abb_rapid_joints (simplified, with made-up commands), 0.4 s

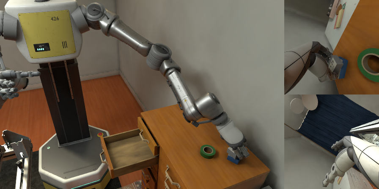R joints 6 24 -33 141 -25 -41 132, 517 -89 511, 50 85 16, 85 -51 9, 104, tips 9 -10 133, 25 112 135, 7 113 135, -11 113 131. L joints 50 48 -57 44 32 -39 19, 801 624 190, 1 55 -84, -100 2 0, 40, tips 14 -22 134, 25 -79 135, 6 -77 135, -11 -47 61. Torso joints 715. Camera 1243 45 862, -78 30 -55, 36 93 0
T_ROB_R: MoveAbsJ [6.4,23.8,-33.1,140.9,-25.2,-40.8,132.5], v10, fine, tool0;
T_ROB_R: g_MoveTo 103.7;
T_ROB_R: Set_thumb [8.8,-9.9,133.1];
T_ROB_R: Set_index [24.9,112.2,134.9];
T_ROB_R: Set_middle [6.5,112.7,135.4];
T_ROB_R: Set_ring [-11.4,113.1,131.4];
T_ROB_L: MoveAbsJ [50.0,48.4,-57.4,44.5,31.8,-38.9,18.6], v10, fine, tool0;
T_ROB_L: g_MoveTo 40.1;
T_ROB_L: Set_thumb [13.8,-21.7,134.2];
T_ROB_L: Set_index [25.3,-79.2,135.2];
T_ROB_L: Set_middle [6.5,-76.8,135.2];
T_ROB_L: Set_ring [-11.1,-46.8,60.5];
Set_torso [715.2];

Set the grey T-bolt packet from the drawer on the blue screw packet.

T_ROB_L: MoveAbsJ [50.1,48.6,-57.3,44.7,31.9,-39.2,18.4], v10, fine, tool0;
T_ROB_L: g_MoveTo 42.4;
T_ROB_L: Set_thumb [13.8,-20.6,134.3];
T_ROB_L: Set_index [25.4,-80.5,135.4];
T_ROB_L: Set_middle [6.5,-78.1,135.5];
T_ROB_L: Set_ring [-11.0,-46.3,60.4];
